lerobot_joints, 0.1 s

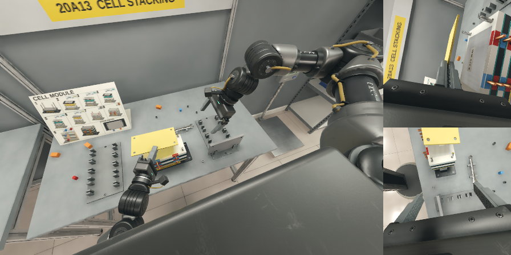R joints 88 56 -88 128 -65 0 71, 445 -227 1140, 13 42 -90, 99 -2 14, 110. L joints 5 23 -69 124 43 -26 -87, 427 24 1067, 87 -48 -13, -14 1 -99, 3. Torso joints 915. Base. Camera 118 -27 1602, 55 -21 -81, -35 -94 0
{"right_j1.pos": 88.1, "right_j2.pos": 56.2, "right_j3.pos": -88.1, "right_j4.pos": 128.1, "right_j5.pos": -64.8, "right_j6.pos": -0.5, "right_j7.pos": 70.9, "right_grip.pos": 100, "left_j1.pos": 4.5, "left_j2.pos": 22.9, "left_j3.pos": -69.2, "left_j4.pos": 124.1, "left_j5.pos": 43.2, "left_j6.pos": -25.8, "left_j7.pos": -87.4, "left_grip.pos": 3, "t1.pos": 915.4, "forward.pos": 0.0, "left.pos": 0.0, "turn_left.pos": 0.0}

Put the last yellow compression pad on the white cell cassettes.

{"right_j1.pos": 88.0, "right_j2.pos": 56.1, "right_j3.pos": -88.2, "right_j4.pos": 128.1, "right_j5.pos": -64.8, "right_j6.pos": -0.5, "right_j7.pos": 71.0, "right_grip.pos": 100, "left_j1.pos": 1.0, "left_j2.pos": 17.5, "left_j3.pos": -71.0, "left_j4.pos": 114.4, "left_j5.pos": 46.1, "left_j6.pos": -11.4, "left_j7.pos": -91.0, "left_grip.pos": 0, "t1.pos": 915.5, "forward.pos": -0.1, "left.pos": 0.0, "turn_left.pos": 0.0}
